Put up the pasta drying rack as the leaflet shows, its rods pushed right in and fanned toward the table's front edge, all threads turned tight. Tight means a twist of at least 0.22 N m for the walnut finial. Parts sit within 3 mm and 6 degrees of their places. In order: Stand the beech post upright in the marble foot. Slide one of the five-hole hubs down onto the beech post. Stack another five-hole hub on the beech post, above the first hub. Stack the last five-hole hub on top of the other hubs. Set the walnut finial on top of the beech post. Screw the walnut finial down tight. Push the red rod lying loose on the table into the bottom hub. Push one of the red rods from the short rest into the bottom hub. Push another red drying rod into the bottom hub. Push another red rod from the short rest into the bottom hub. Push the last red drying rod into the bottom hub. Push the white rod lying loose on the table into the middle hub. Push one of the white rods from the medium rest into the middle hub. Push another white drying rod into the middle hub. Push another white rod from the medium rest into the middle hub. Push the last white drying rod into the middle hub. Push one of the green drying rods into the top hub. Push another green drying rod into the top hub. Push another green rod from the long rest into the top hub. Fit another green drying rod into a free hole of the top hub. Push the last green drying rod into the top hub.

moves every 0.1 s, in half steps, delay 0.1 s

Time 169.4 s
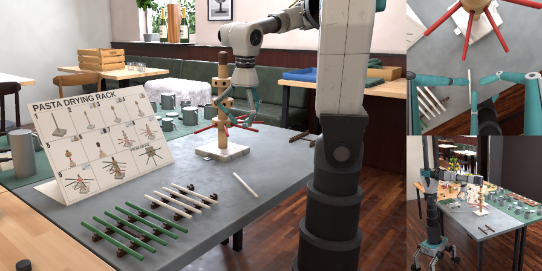C518 R528588529498600503596503473025t500481667i516510667m484510668e594499588

hold
hold
hold
hold
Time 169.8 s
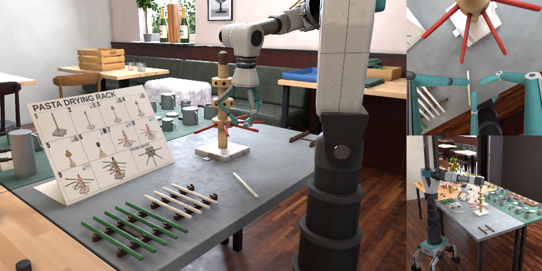C518 R529589531497600503596503473025t500481667i516510667m484510668e593499589

hold
hold
hold
R501508490500496500500
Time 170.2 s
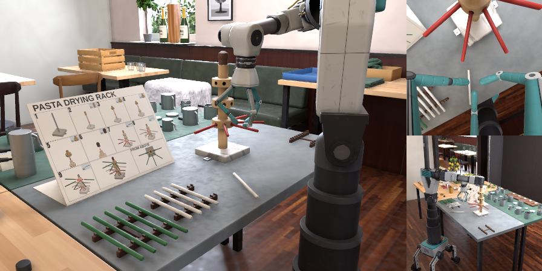C518 R529589530497600503596503473025t500481667i516510667m484510668e592499588

R501520482500490500500
R501544465501480498500
R503566451499470498500
R502594432499456498500
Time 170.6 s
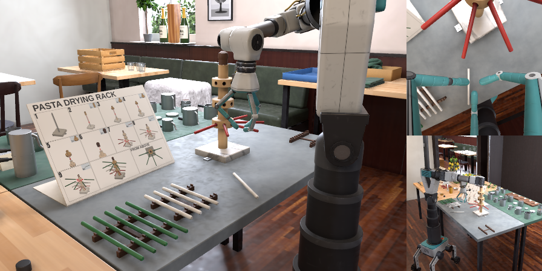C518 R529593527498600503598503479025t500481667i516510667m484510668e589500589

R502614418499448498500
R504622412499444498500e384572484
R505614416497448497500e392570476
R505594431496456499500
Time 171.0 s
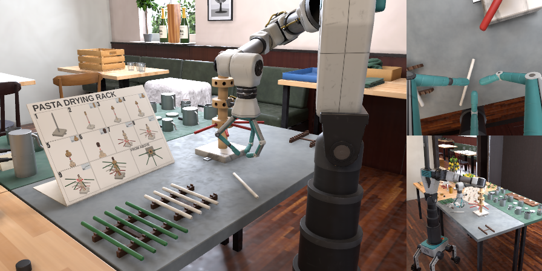C518 R529611514499600502600501508025t500481667i516510667m484510668e571510588

R504570447498466499500
R503544466498478499500
R502524478500488500500
R501510490500494500500
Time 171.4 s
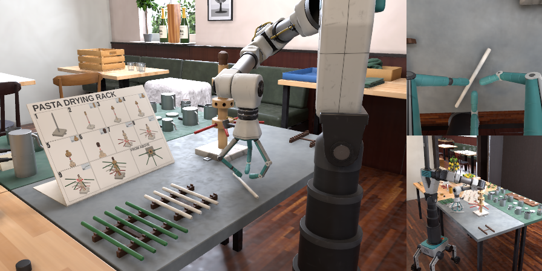C518 R529623506500600500596500527025t500481667i516510667m484510668e558520584

R502504494
hold
hold
hold
hold
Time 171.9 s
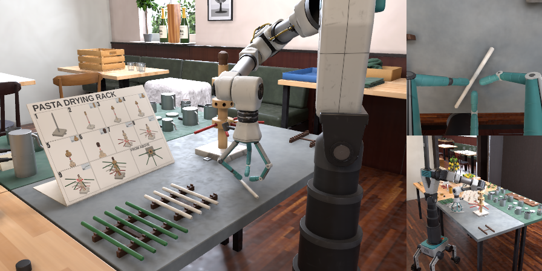C518 R529624505500600500596500528025t500481667i516510667m484510668e557520583

hold
R501504498
R501512498
R501522498
R502528499t500502500i498499500m502498500
R501526498t500504500i496498500m504497500
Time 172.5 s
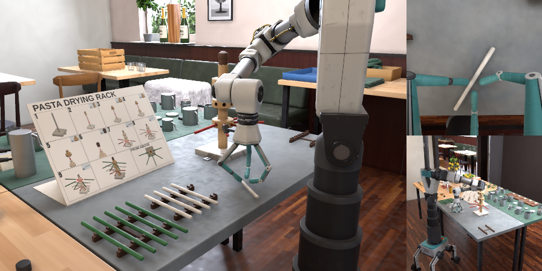C518 R529626505500600500596500528024t500481667i516509667m484510668e557521583

R500520500t500504500i496498500m504497500
Rt500504500i496497500m505498500
Rt500504500i496497500m505498500
Rt500499500i496497500m505498500
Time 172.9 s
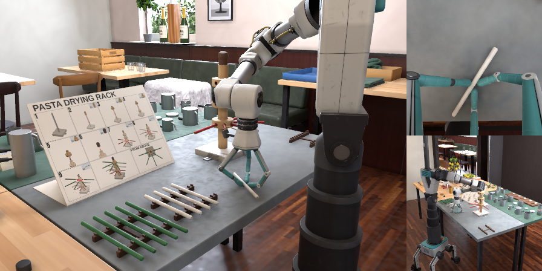C518 R529630506500600500596500528013t500486667i511507667m489507668e557523583

Rt500499500i496497500m500499500
Ri496497500
Ri496497500
Ri495497500
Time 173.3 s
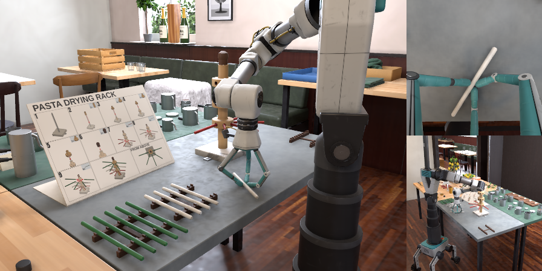C518 R529630506500600500596500528010t500485667i507505668m490506668e557523583

hold
Rt500502499i498498498m503498498
R501500496t500505497i495496495m507496496
R501494496t500508495i492494493m510495494
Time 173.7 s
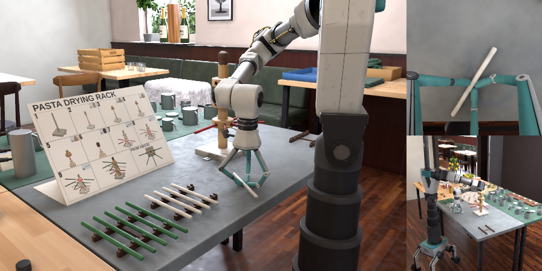C518 R529630506500600500596500528007t500485667i505504668m492505667e557523583

R503482497t500508495
R500462500500496500500t500508496m507495496
R495438505498486499500
R484420514497468497500t500507497e522442519
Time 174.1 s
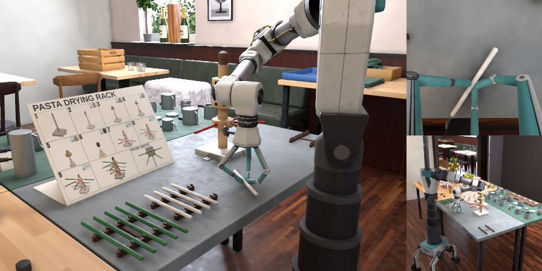C518 R529625506500600500595500530004t500487666i504504666m494504666e558521583

R471408523495446496500
R457402536495424496500
R446398545493406496500
R436398557491394495500
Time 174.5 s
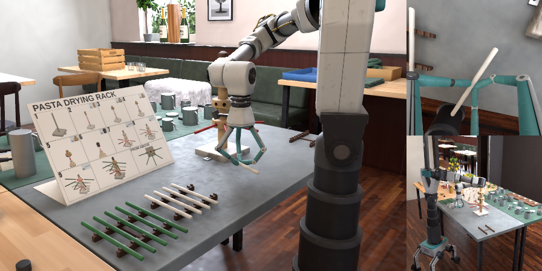C518 R524612510502600498582500557004t500487666i504504666m494504666e560512586

R429404568487386496500
R423412576484384498500
R420422586484384500500
R417430591483384501500e515468504
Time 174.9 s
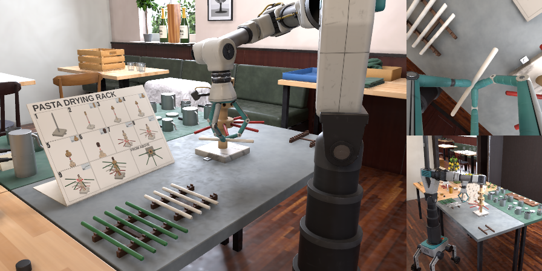C518 R513597521507600493533504594004t500487666i504504666m494504666e566503588

R416434595483384501500
R416438593482388503500
R422440586482394503500
R433448577482406505500
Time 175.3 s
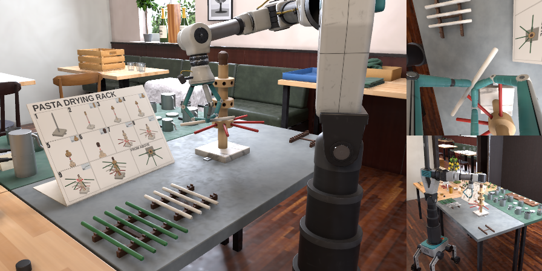C518 R499587537512599489471514595004t500487666i504504666m494504666e567499588

R447458564484422504500
R466472555488440505500
R487490546493460502500
R504502538497476503500
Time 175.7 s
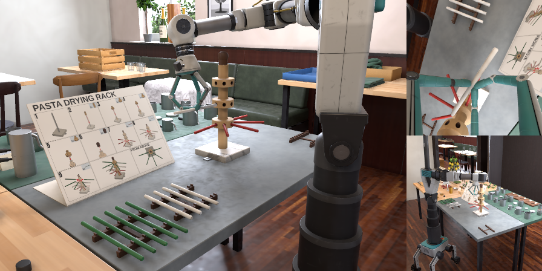C518 R491580547515598486434521572004t500487666i504504666m494504666e563498588

R511508526
R511506513
Rt500507498i492494494
hold
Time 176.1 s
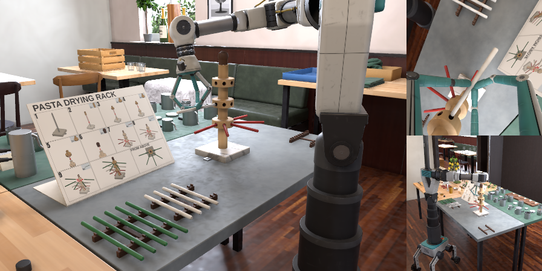C518 R492582552515598486429521567004t500487666i504504666m494504666e565498588

hold
hold
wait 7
R503498497500498500500
R505498495501492498500
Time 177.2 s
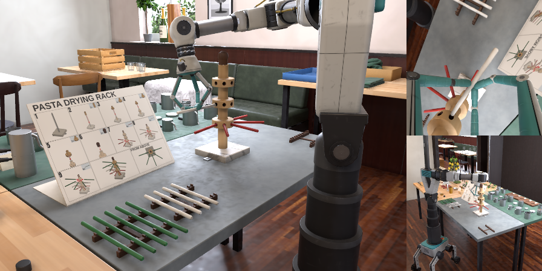C518 R492582552515598486429521567004t500487667i504504666m494504666e566498588

R507498496
R509496498500492500500
R508496500500496500500
R508496502
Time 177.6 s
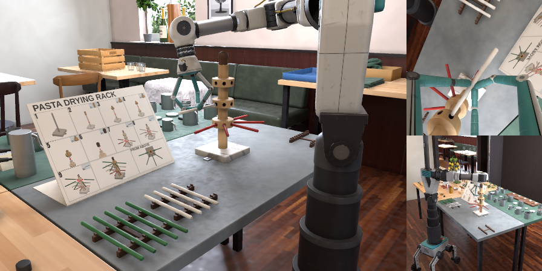C518 R493582552516598487426521564004t500487667i504504666m494504666e566498588

R506498502
R505498504
R505498504
R509498505
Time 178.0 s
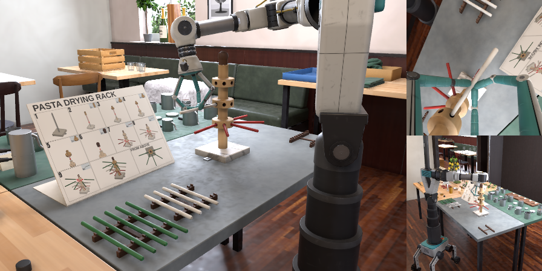C518 R494582553516598487426521564004t500487667i504504666m494504666e567498588

R510498507
R510498507
R512496508
R510496507
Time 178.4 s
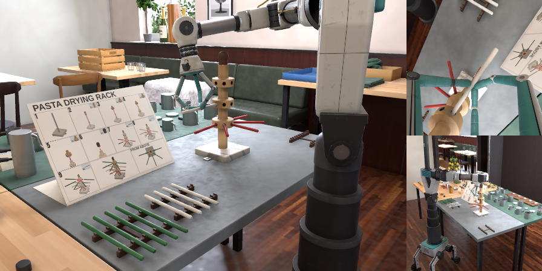C518 R496582554516598487426521564004t500487667i504504666m494504666e568498589

R512496508
R510498509
R510498509
R510498509
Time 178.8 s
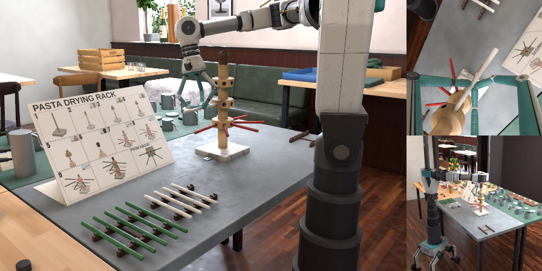C518 R497582556516598486426521564004t500487667i504504666m494505666e571498589

R509496507
R508496502m507496495
hold
R502498499m506495496
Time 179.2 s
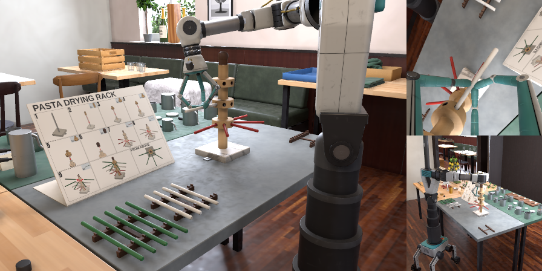C518 R498582557516598487426521564004t500487667i504504666m494505666e572498589

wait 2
Rt500503498i496496497m503497498
R502496499t500501500i499500500m501500500
R502494499t500499500i501500500m499501500
R501492498t500498500i501501500m498501500
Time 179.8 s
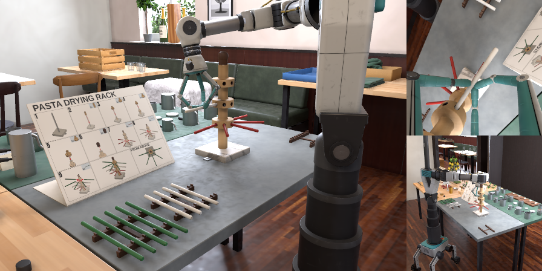C518 R498582557516598487426521564005t500486667i504504667m494505666e572498589

R499484498t500498500i502501500m498501500
R493472494500502500500t500497500m498501500e494488500
R487458480502506501500t500495500i510505500m492504500
R481448464504514499500t500496500i510504500m492503501
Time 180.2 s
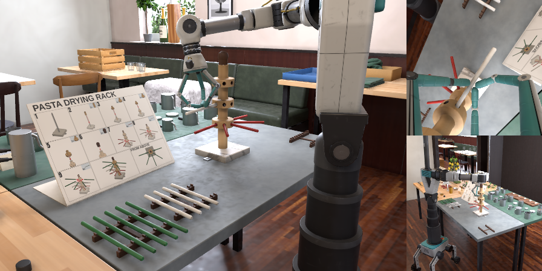C518 R498580557516598487426521564010t500483667i506506667m492506666e572497589

R477456433509526498500t500499500
R473472403511538497500t500501500
R469488373516550496500i501500500
R464496353518558497500
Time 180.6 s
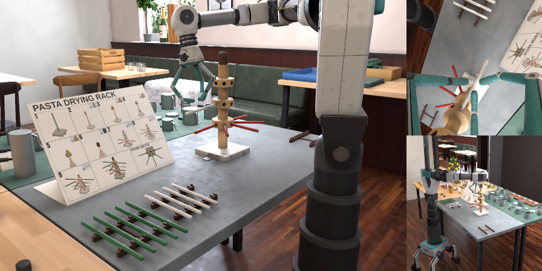C518 R494573549515598488435519573025t500480667i516510667m484509667e566495588

R463506340519564497500
R463518336519568499500e376498459
R464536338518572501500e369502447
R467554343518572501500
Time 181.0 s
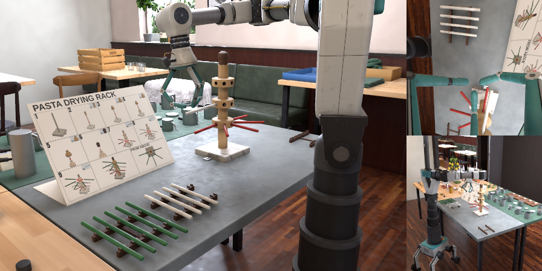C518 R487575522514599495468510594025t500481667i516510667m484509667e541494581

R470576355518572503500
R472590363518572503500
R471604372517572505500
R474610377517570507500
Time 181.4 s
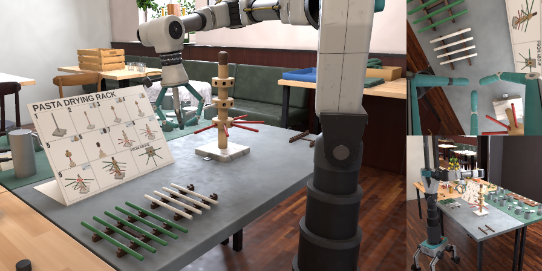C518 R482587499513599500508499600025t500481667i516510667m484509667e520499568

R473614380514568508500
R476614385514566508500
R478606394514560508500e428564399
R481592405512554508500e441556405
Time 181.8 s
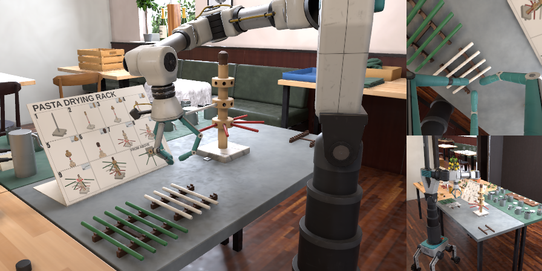C518 R477604483511599504540492591025t500481667i516510667m484509667e508508556

R484572423510544507500
R489554443507534506500
R494534463505522505500
R498520479
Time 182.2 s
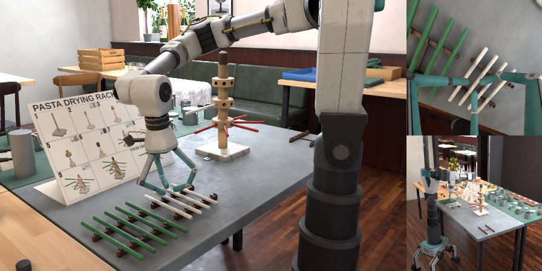C518 R474618469510599508564487576025t500481667i516510667m484509667e499516541

hold
R502502494499502502500
hold
R501498498
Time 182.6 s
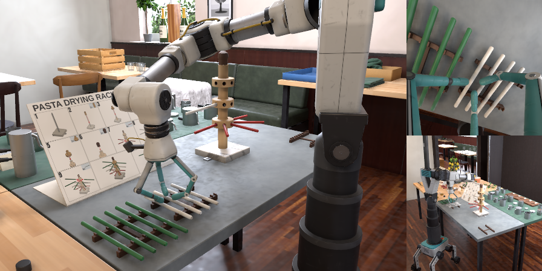C518 R474620467508599509568488573025t500481667i516510667m484509667e498518538

hold
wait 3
R501506498
R501514498
R500524500
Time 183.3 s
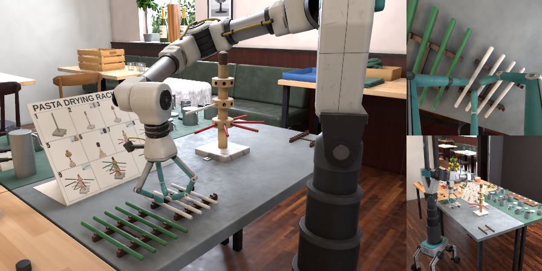C518 R474620467508599509568488572025t500481667i516510667m484509667e498518538

R500528500t500502500i498498500m502499500
R502524501t500504500i496497500m504498500
R502518501t500504500m504498500
R502510501t500504500i496498500m504498500
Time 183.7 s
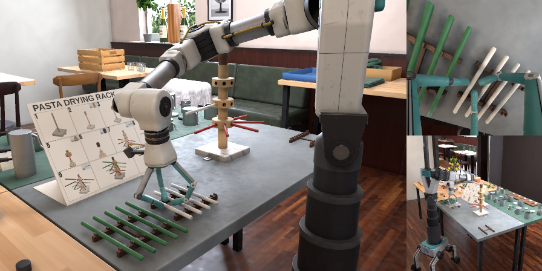C518 R473625467508599509568488572020t500483667i514508667m486508667e498521538

Rt500504500i496498500m504497500
R501500498t500504500i496498500m504497500
Rt500499500i496497500m504497500
Ri496497500m504497500
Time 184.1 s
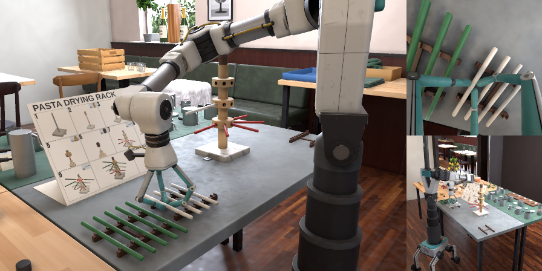C518 R473626467508599509568488572010t500487668i509506668m491506668e498521538

Ri496497500m504497500
Ri496497500m504497500
Ri495497499m505497499
Rt500502499i498498498m502498498
Rt500506497i495496495m505496495
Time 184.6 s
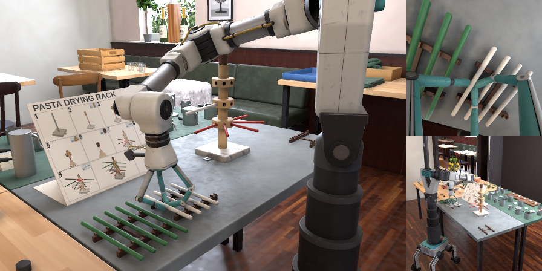C518 R474626467508599509568488572006t500484667i506504668m495504669e499521538

R501494498t500509495i491494493m509494493
R501484498
R503464503501496498500
R509444511501488498500
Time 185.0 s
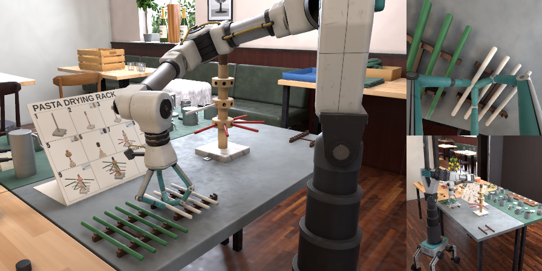C518 R473624467508599508568488573004t500486666i505504667m496504667e498520538

R519434528497472495500
R533436546496454493500
R545442569493432490500
R558442589489414489500
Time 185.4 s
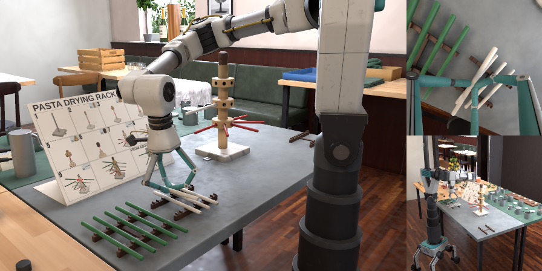C518 R477615472509599508554488583004t500486666i505504667m496504667e500515543

R567440604487402486500
R573436612485394486500
R574434614483390485500
R574432614481386484500
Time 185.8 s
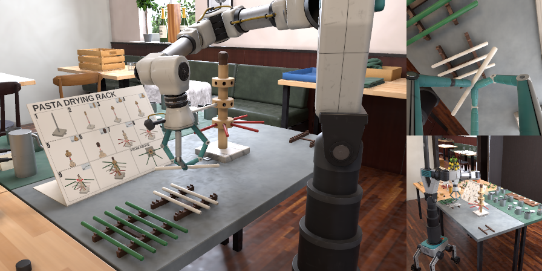C518 R487606489511599507502493600004t500486666i505504667m496504667e511507559

R574432614481386486500e625446597
R574432614481386486500
R574432614480386488500
R574432614478386488500
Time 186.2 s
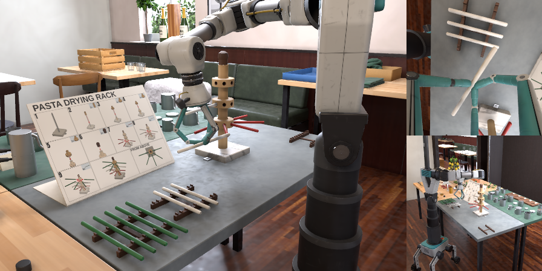C518 R499595508515599504442505581004t500486666i505504667m496504667e530498576

R573434612478390488500
R570438607478396488500
R561444594480406490500
R552454581483420493500
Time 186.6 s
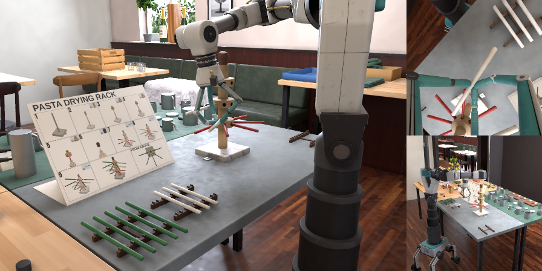C518 R511585527518598502407517532004t500486666i504504667m496504667e555494586

R539470569487438494500
R527488561493460496500
R513502549497476497500
R505508535
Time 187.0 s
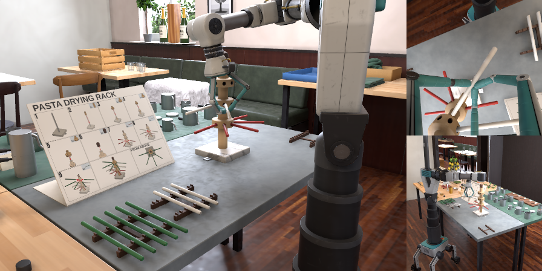C518 R518580540521598501402521497004t500486666i504504667m496504667e574494589

R501506517
R500502506
hold
hold
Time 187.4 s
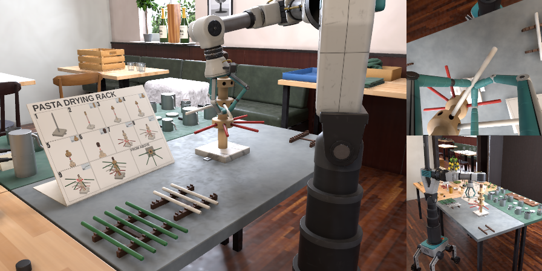C518 R518581542521598501402521495004t500486666i504504667m496504667e575494589

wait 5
R502498499502500501500
R501500502
R501500504
R500498506502500501500
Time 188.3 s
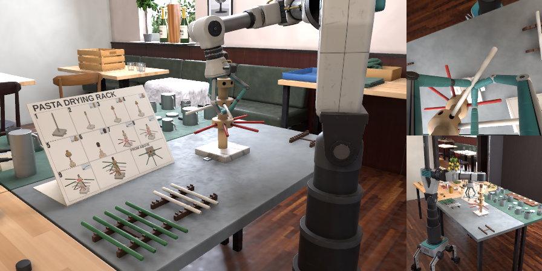C518 R518582543521598502402521495004t500486666i504504667m496504667e576494589

R500498506
R501496504
R501498504
R501498504
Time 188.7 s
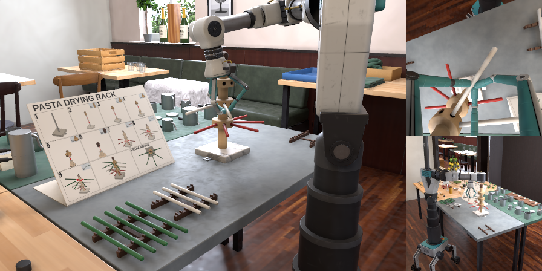C518 R518582544521598503402521495004t500486666i504504667m496504667e576494589

R500498508
R501498511
R501498513
R501498513
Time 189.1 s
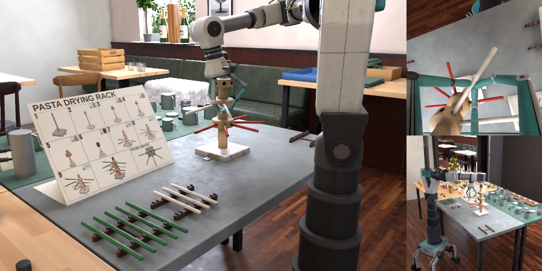C518 R518582546521598503402521495004t500487666i504504667m496504667e577494589

R501496511
R501496511
R501496511
R501498513
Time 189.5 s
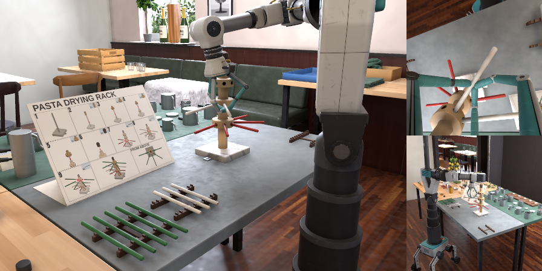C518 R518582549521598503402521495004t500487666i504504667m496504667e579495589

R501498513
R501498511
hold
hold
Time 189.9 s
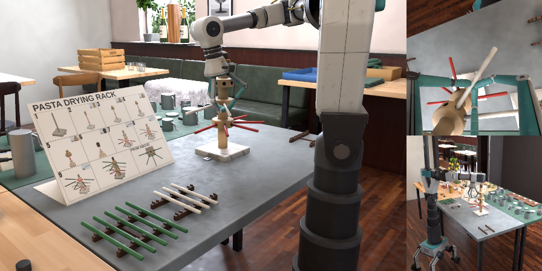C518 R518582551521598503402521495004t500486666i505504667m496504667e580495589

hold
Rt500506497i494495495m506495495
R501496498t500501499i501499498m499499498
Rt500496501i509504500m491504500
R501492498t500495502i511506501m488506501
